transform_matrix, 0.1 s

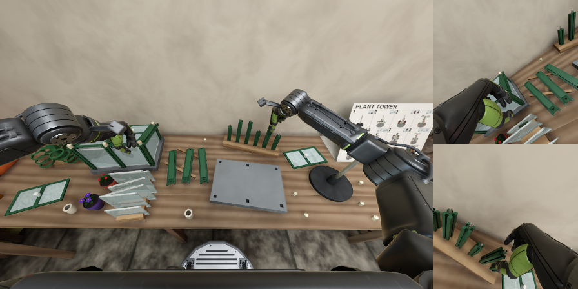R 625 -264 184, 0 1 -100, 98 -22 0, 25, tips 15 19 124, 15 74 125, 6 43 74, -10 40 66, -22 39 60. L 421 302 264, 0 0 -100, -100 0 0, 12, tips 15 -33 124, 24 -61 125, 6 -60 125, -10 -40 66, -21 -39 59. Base. Head 0 49. Camera 101 1 646, 66 0 -75, 0 -100 0
right matrix: 0.217 0.976 0.000 0.625 0.976 -0.217 0.006 -0.264 0.006 -0.002 -1.000 0.184; gripper: 0.025; thumb: 0.015 0.019 0.124; index: 0.015 0.074 0.125; middle: 0.006 0.043 0.074; ring: -0.010 0.040 0.066; little: -0.022 0.039 0.060
left matrix: 0.000 -1.000 -0.002 0.421 -1.000 0.000 0.000 0.302 0.000 0.002 -1.000 0.264; gripper: 0.012; thumb: 0.015 -0.033 0.124; index: 0.024 -0.061 0.125; middle: 0.006 -0.060 0.125; ring: -0.010 -0.040 0.066; little: -0.021 -0.039 0.059
base: 0.000 0.000 0.000
head: -0.001 0.851

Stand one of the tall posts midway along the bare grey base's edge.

right matrix: 0.217 0.976 0.001 0.625 0.976 -0.217 0.006 -0.265 0.006 0.000 -1.000 0.173; gripper: 0.024; ring: -0.010 0.041 0.066; little: -0.021 0.039 0.059
left matrix: 0.000 -1.000 -0.001 0.421 -1.000 0.000 0.001 0.302 -0.001 0.001 -1.000 0.264; index: 0.024 -0.060 0.125; middle: 0.007 -0.060 0.125; little: -0.021 -0.039 0.060
